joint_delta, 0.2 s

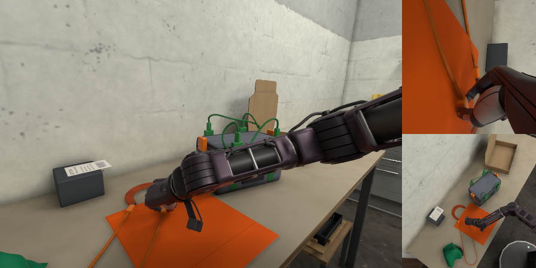R joints 43 49 -61 84 10 -55 23, 585 -348 17, 18 -62 -77, 96 27 0, 2, tips 13 28 104, 14 50 105, 5 37 55, -8 33 50, -18 33 45. Torso joints 631. Base. Camera 352 44 314, 32 -92 -22, -94 -33 1

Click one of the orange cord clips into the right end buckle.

R507536525555532472509498t501511496i502488496m500500499r500500499l500500499 B500500500
